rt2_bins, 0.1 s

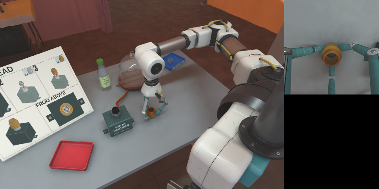R 381 -109 17, 0 0 -100, 72 70 0, 39, tips 0 -26 198, 23 13 199, -23 13 199. Base. Camera 3 272 688, 53 -46 -71, -68 -73 -4

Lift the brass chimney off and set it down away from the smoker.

0 128 128 130 128 128 128 220 128 118 132 141 135 135 115 136 135 128 128 128
